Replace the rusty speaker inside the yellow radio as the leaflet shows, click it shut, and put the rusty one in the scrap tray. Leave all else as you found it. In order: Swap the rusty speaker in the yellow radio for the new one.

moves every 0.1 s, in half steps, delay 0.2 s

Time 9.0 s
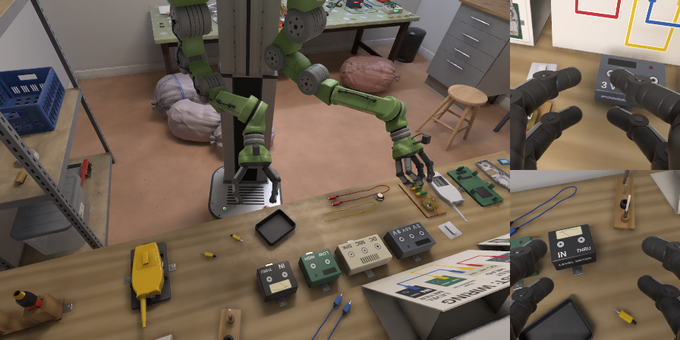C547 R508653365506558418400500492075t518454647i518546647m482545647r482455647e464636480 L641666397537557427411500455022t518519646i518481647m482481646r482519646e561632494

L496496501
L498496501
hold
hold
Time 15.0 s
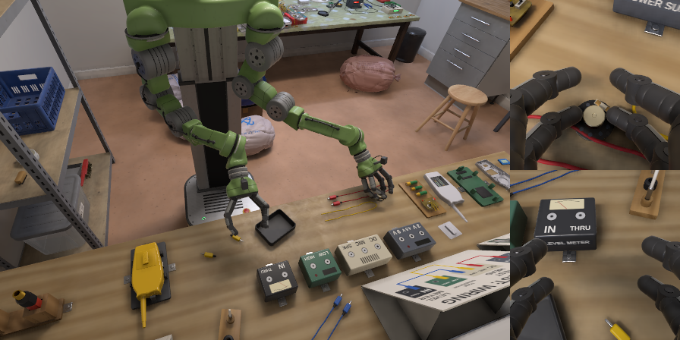C547 R503679358523558422404500471075t518454647i518546647m482545647r482455647e437662461 L631704413551557436422500438022t518519646i518481647m482481647r482519647e532663493

hold
Lm500499500
Lr500496499
Lm500509499r500494499
Lm500510499r500494499
Lr500490499
Lr500487498
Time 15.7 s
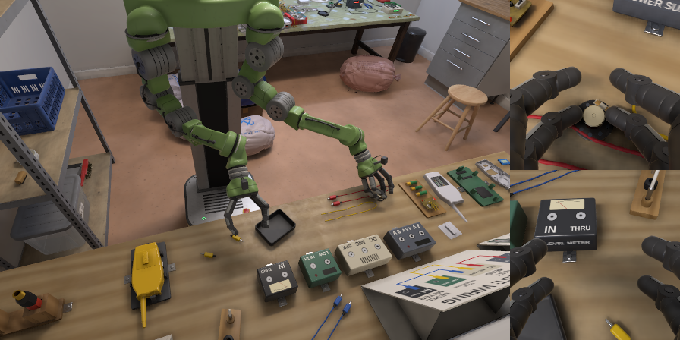C547 R503679358523558422404500471075t518454647i518546647m482545647r482455647e437662461 L631704413551557436422500438022t518519646i518481647m482484647r482517647e533663493

Lr500485497
Lr500482494
Lr500481492
hold
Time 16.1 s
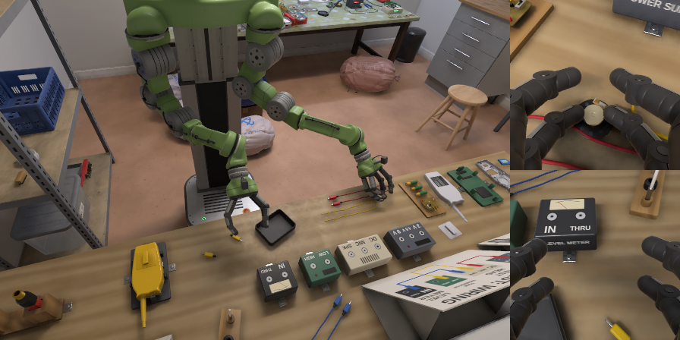C547 R503679358523558422404500471075t518454647i518546647m482545647r482455647e437662461 L630704413551557436422500438022t518519646i518481647m482483648r482515649e533663493

hold
L500500500
L500500497r500500498
L501500494r500500497
